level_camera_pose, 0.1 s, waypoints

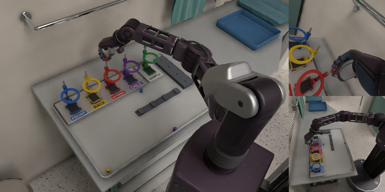R -110 752 852, -4 100 3, -93 -5 37, 4, tips 12 31 104, 21 48 105, 5 48 105, -8 36 47, -18 35 43. Base. Camera 1684, 5 76 65, 100 -7 0
R473688463496600503407495537004t500500500i500500500m500500500r500500500l500500500 B500500500

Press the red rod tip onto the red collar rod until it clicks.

R473689463496600503407496537000t502517493i497489495m500492496l501499501
